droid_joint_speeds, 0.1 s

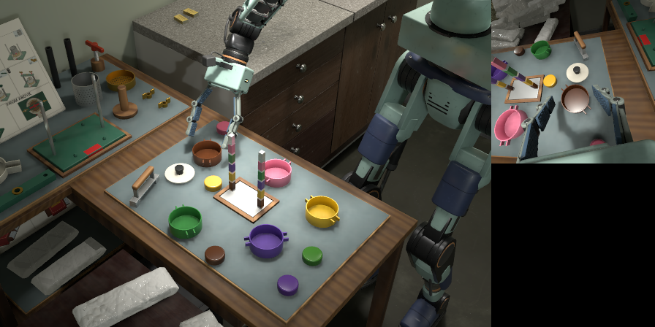R joints 14 75 -43 99 -67 -69 -142, 523 -290 77, 59 22 -77, 34 -94 0, 89. Torso joints 397. Base. Camera 1164 635 955, -48 -59 -65, -78 63 0

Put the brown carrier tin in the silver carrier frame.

[0.05, 0.22, 0.13, -0.20, 0.14, 0.09, -0.05, 0.36, 0.000, 0.000, 0.000, 0.00]
